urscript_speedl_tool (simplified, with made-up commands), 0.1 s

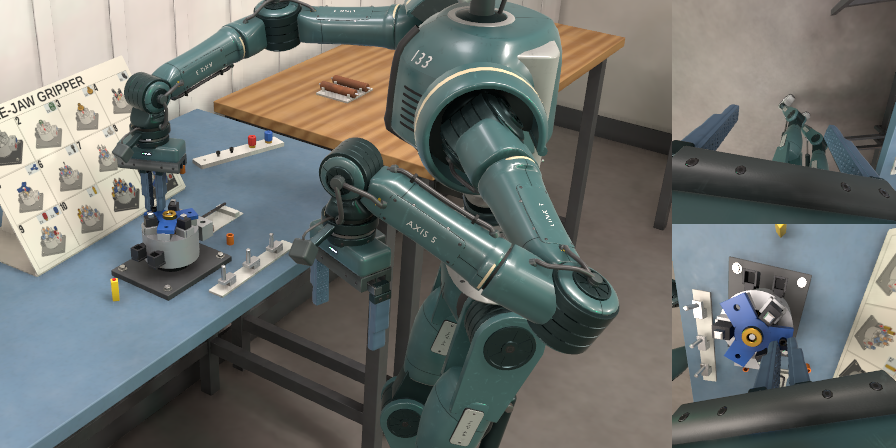R -302 824 1554, 0 100 -1, -98 0 18, 11. L 34 707 1036, 1 100 1, -58 0 81, 110. Base. Camera 945, 1 48 88, 100 -3 0

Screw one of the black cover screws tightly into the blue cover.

right: speedl(in_tool([0.078, 0.009, 0.007, 0.00, 0.00, 0.00]), a=5)
right: rq_move(231)
left: speedl(in_tool([0.000, 0.000, 0.000, 0.00, 0.00, 0.00]), a=5)
left: rq_move(0)
set_base([-0.006, -0.001, -0.01])
